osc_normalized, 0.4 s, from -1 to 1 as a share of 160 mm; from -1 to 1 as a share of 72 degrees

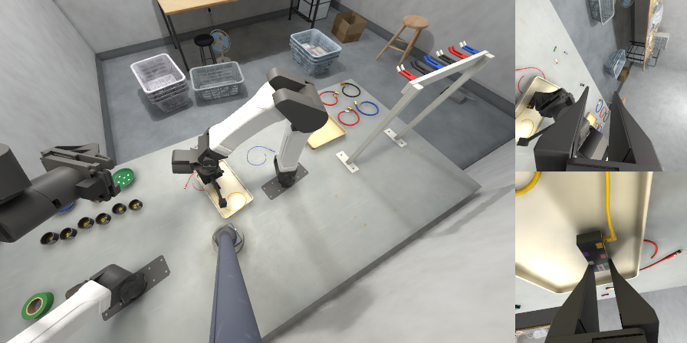R 225 -63 21, 48 4 -87, 2 100 5, 20. L 271 124 315, 64 -57 -51, 27 -45 85, 30. Camera -108 -38 626, 38 -28 -88, -59 -81 0

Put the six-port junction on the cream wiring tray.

[0.017, 0.017, -0.004, 0.008, -0.010, 0.004, 0.75, 0.000, 0.000, 0.000, 0.000, 0.000, 0.000, 0.20]
